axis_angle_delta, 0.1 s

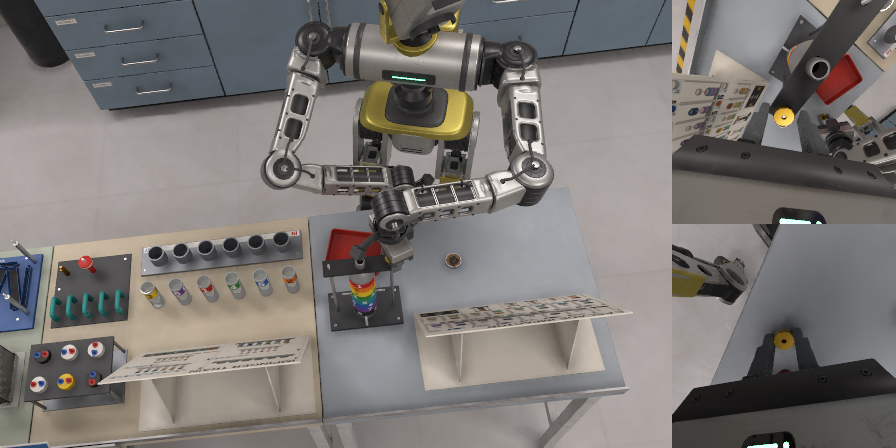R 255 8 18, 0 0 -100, 48 88 0, 27. L 482 24 281, 0 0 -100, -80 -60 0, 40. Base. Camera 1116 150 1625, -45 -17 -88, -21 97 -8

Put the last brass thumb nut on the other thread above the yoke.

right position: 0.4 -0.1 1.8; rotation: 0.01 -0.03 1.00 0.7; gripper: 0.0
left position: -0.1 0.6 1.6; rotation: -0.01 -0.02 1.00 1.2
base: 0.0 0.0 0.0
